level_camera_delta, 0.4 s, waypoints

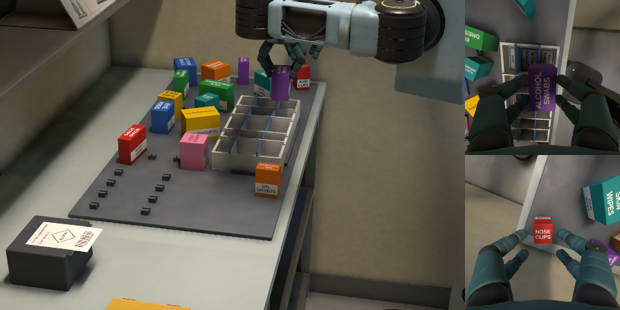R 198 697 2039, -1 100 0, -98 -1 -19, 44, tips 19 -30 131, 19 30 131, -19 31 131, -19 -31 131. L 122 646 1764, 2 99 14, 99 0 -15, 39, tips 19 27 130, 19 -28 131, -19 -27 131, -19 28 131. Base. Camera 810, 0 45 89, 100 0 0

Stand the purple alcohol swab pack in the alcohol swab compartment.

R500500500500500500501t500499500i500500500m500501500r500499499 L521522533502507500485t500497499i500505499m500506498r500493498 B500500500
